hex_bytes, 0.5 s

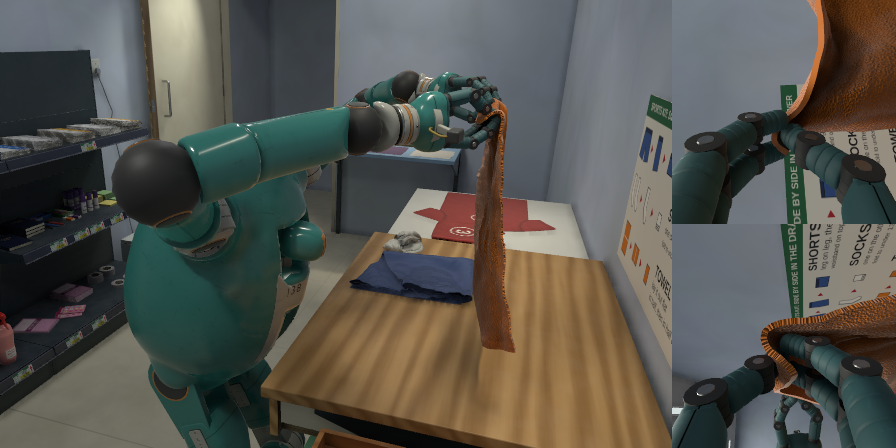R 244 117 870, 90 -3 43, 0 100 7, 0, tips 0 -5 146, 12 5 147, -12 5 146. L 304 116 1079, 60 3 -80, 6 99 8, 0, tips 0 6 146, 12 -5 147, -12 -3 145. Base. Camera 1476, 1 33 94, 100 -3 0

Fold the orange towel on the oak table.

800800800800800800FFF800800800800800800800800800800800800800800800FFF800800800800800800800800800800800800
